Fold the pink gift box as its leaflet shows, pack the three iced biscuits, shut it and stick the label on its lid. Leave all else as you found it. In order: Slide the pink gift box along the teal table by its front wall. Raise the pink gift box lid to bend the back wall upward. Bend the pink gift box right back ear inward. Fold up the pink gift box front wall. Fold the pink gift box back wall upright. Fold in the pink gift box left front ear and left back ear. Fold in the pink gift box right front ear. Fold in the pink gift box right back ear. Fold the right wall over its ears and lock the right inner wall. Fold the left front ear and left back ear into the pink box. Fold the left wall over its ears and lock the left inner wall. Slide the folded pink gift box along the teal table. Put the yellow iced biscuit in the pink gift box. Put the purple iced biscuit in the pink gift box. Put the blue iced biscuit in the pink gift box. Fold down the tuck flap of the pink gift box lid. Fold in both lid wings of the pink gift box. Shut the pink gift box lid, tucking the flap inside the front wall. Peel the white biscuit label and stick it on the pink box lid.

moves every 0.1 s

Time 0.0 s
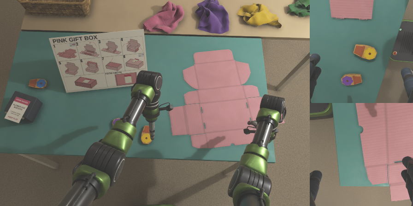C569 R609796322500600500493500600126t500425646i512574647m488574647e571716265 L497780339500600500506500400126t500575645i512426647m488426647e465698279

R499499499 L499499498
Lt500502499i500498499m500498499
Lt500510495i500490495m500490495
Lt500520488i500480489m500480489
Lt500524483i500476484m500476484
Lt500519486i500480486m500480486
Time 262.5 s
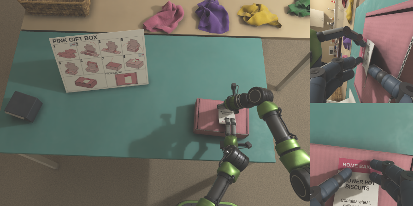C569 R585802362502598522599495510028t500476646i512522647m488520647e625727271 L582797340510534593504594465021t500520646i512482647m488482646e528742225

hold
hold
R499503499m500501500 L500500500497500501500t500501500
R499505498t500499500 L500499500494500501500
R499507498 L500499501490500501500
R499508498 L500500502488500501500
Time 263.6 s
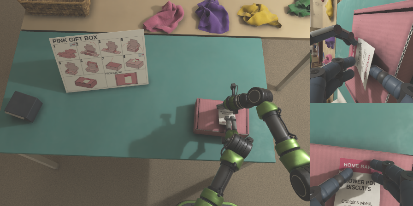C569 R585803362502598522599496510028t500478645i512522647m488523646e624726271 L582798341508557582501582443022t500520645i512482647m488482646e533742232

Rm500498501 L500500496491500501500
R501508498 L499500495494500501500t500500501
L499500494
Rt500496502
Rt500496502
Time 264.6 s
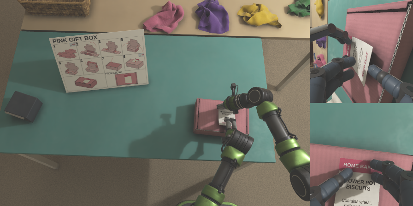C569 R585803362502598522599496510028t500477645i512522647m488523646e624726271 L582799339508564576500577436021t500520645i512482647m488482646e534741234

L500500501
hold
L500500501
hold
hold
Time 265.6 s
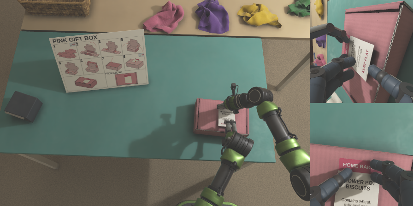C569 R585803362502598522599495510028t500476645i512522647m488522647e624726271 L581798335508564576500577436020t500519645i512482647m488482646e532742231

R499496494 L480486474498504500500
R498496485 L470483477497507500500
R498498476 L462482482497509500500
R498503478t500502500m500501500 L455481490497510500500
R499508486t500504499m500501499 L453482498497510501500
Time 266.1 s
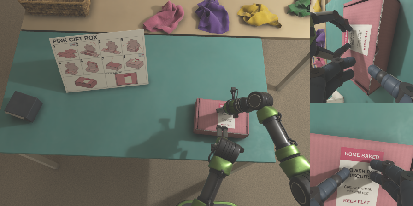C569 R584802356503598521599495510032t500473647i512522647m488521648e626731264 L569791327515567573494574433020t500519645i512482647m488482646e526742219

L455484505497510501500
Rt500503499 L460487509497509501500
R501500498 L469491509498507501500
R501496495t500502500 L479493507499505501500
R500495488t500502500 L489496503
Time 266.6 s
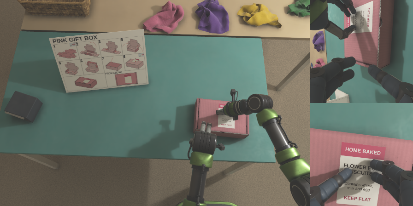C569 R584803355502598521599495510029t500477645i512522647m488522646e626731263 L553786330524570567484571432020t500519645i512482647m488482646e527742219

R499497482
R499503483 L499499498500500500500
R499508490t500499500
R500508497
R500504500
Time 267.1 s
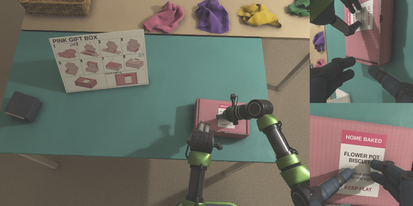C569 R583803350502598522599495510028t500478645i512522647m488523646e626733259 L552785330524570567484571432020t500519645i512482647m488482646e528742219

R500500499
R500495496
R499495489t500498501
R499497483
R499503483
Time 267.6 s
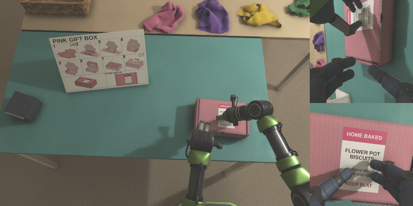C569 R583802348503598521599495510029t500476646i512522647m488522646e627735256 L551786330524570567484571432020t500519645i512482647m488482646e528742219

R500508490t500501500
R500507496t500501500 L501499499
hold
R501500498
R501495496
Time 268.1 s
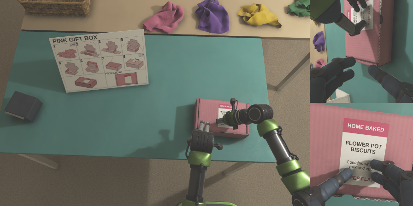C569 R583803345502598522599496510029t500477646i512522647m488523646e627735254 L552786330524570567484571432020t500519645i512482647m488482646e528742220

R500495490
R499497486
R499503487
R500508492
R500507497
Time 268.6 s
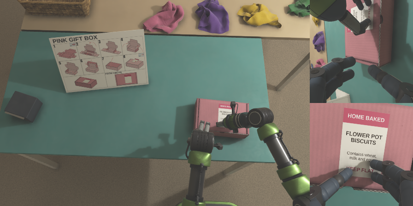C569 R583803341502598522599495510028t500477646i512522647m488522646e628737250 L552786330524570567484571432020t500519645i512482647m488482646e528742219

R500505499 L500500500
Rt500499500
hold
Rt500498500
hold
Rt500498501m500499501
hold
Rt500498501
Rm500499501
L500499499
Rt500497501
Rm500499501
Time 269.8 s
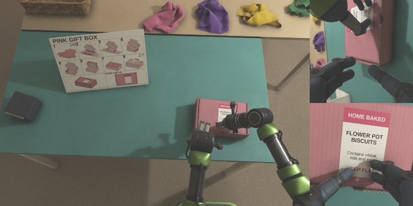C569 R582803341503598522599495510028t500477645i512522647m488522647e628737251 L552785330524570567484571432020t500519645i512482647m488482646e528742220

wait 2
R501497499t500488501i500508500m500508501 L499497499t500508500i500491500m500492500
R502488498t500476500i500517500m500519500 L497493498t500517500i500483500m500483500
R508474494t500473499i500517500m500524500 L494488496t500521500i500479500m500479500
R515462487t500487499m500514499 L491485495
R528458476t500499500m500504500 L489483494
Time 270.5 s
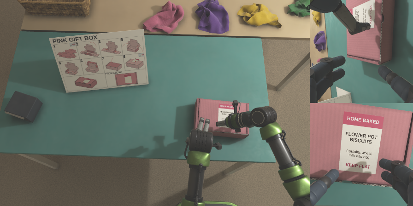C569 R585797340502598522599495510070t500453645i512538647m488542647e630738248 L550783329524570567484571432058t500538646i512464647m488463647e528742219

R537460468t500505501m500499500 L488482494
R542468465t500505500m500498500 L490485495
R541477466 L493488496i500499500
R533487472 L496494498
R524493479
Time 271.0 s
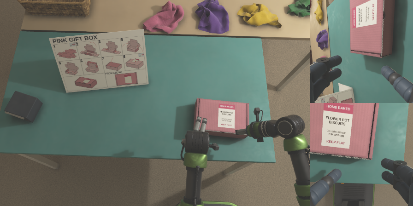C569 R601784327502598522599496510065t500459645i512540647m488541647e636741233 L546777327524570567484571432064t500541645i512460647m488460646e528742218

R513497488 L499499499
hold
hold
hold
hold
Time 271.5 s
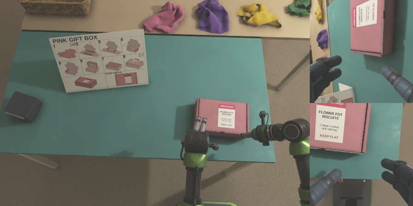C569 R604783324502598522599495510065t500459645i512540647m488541647e637742230 L546777327524570567484571432064t500541645i512460647m488460646e528742218

hold
hold
hold
hold
hold
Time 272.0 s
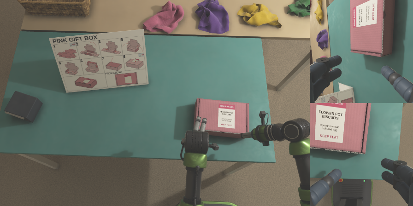C569 R604783324502598522599495510065t500459645i512540647m488541647e637741230 L546777327524570567484571432064t500541645i512460647m488460646e528742218

done
